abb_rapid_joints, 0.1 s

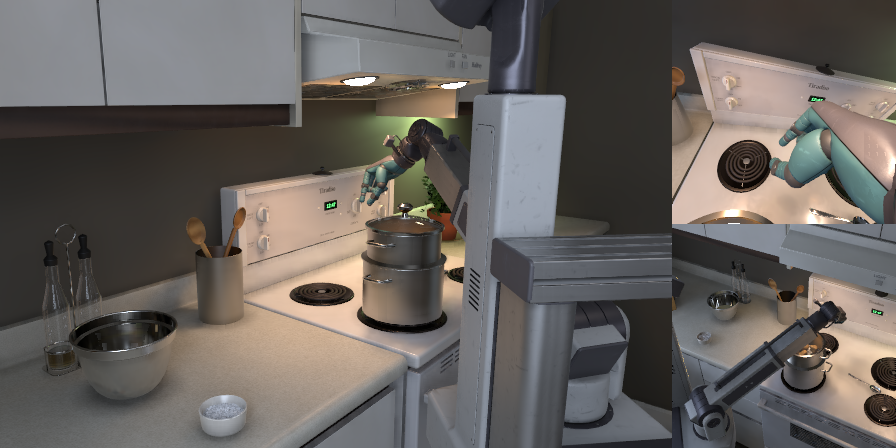R joints -10 117 159 28 -81 0, 679 240 272, -14 39 -91, 92 40 3, 7, tips 15 29 122, 15 66 123, 6 36 87, -8 31 79, -19 32 71. Torso joints 573. Camera -775 485 538, 97 -11 -22, -11 -99 0
MoveAbsJ [-10.4,116.6,159.2,28.1,-81.0,-0.3], vmax, fine, tool0;
g_MoveTo 6.6;
Set_thumb [15.1,29.4,121.9];
Set_index [15.4,65.7,122.7];
Set_middle [6.2,36.2,86.9];
Set_ring [-8.5,30.8,78.5];
Set_little [-18.6,32.2,70.6];
Set_torso [573.5];

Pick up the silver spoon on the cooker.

MoveAbsJ [-5.6,113.3,179.5,30.8,-82.2,-7.5], vmax, fine, tool0;
g_MoveTo 6.8;
Set_thumb [15.2,28.8,122.3];
Set_index [15.2,65.2,122.7];
Set_middle [5.6,36.2,87.1];
Set_ring [-8.5,30.7,78.2];
Set_little [-18.2,32.0,70.9];
